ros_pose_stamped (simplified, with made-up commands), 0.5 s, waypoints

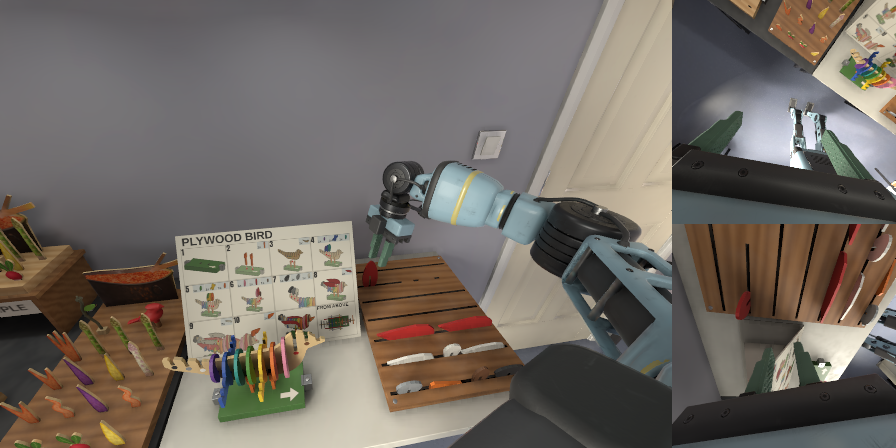R 549 -382 175, -1 23 -97, -100 -2 0, 28. L 344 304 460, 0 0 -100, 0 -100 0, 110. Base. Head -28 32. Camera 142 -43 600, 74 -40 -53, -48 -88 0
right_pose: {position: {x: 0.5489, y: -0.3825, z: 0.1752}, orientation: {x: -0.710, y: 0.694, z: 0.084, w: 0.080}}
right_gripper: {position: 0.0277}
left_pose: {position: {x: 0.3438, y: 0.3042, z: 0.4602}, orientation: {x: -1.000, y: -0.001, z: -0.002, w: 0.000}}
left_gripper: {position: 0.1100}
base: {forward: 0.0000, left: 0.0000, turn_left: 0.000}
head: {pan: -0.497, tilt: 0.561}

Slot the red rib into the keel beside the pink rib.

right_pose: {position: {x: 0.6056, y: -0.4473, z: 0.1257}, orientation: {x: -0.573, y: 0.806, z: 0.089, w: 0.121}}
left_pose: {position: {x: 0.3441, y: 0.3040, z: 0.4602}, orientation: {x: -1.000, y: -0.001, z: -0.002, w: 0.000}}
base: {forward: 0.0000, left: -0.0001, turn_left: 0.000}
